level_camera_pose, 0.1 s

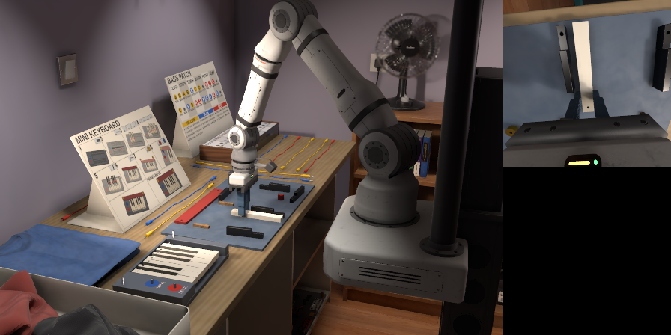R -21 689 1671, 0 100 0, -35 0 -94, 21. Base. Camera 718, 0 32 95, 100 0 0
R495672668500600500465500406021 B500500500

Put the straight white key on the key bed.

R495667668500600500465500406000
